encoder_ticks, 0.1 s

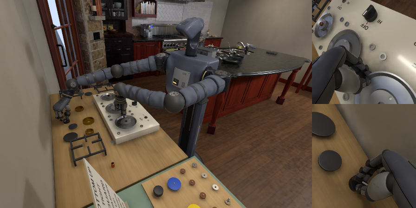R joints 72 40 -70 42 89 -50 -24, 728 -391 28, 0 0 -100, 95 32 0, 10, tips 15 31 125, 24 56 126, 6 56 126, -10 40 66, -21 39 60. L joints 84 -2 -93 74 103 -67 -45, 446 -154 66, 8 17 -98, 44 88 19, 0, tips 15 -39 124, 23 -52 125, 6 -52 126, -10 -43 56, -22 -42 50. Torso joints 673. Base. Camera 885 586 645, -60 -62 -50, -74 67 5
2865,2498,1250,2521,3059,1478,1777,10,15,31,125,24,56,126,6,56,126,-10,40,66,-21,39,60,3009,2028,993,2895,3226,1291,1541,0,15,-39,124,23,-52,125,6,-52,126,-10,-43,56,-22,-42,50,673,0,0,2048

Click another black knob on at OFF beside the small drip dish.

2865,2496,1251,2518,3060,1478,1775,0,17,50,119,23,52,123,6,53,122,-10,40,63,-21,39,57,3007,2023,989,2891,3221,1291,1543,0,16,-55,118,21,-45,122,5,-44,122,-10,-43,56,-21,-42,50,672,0,0,2048
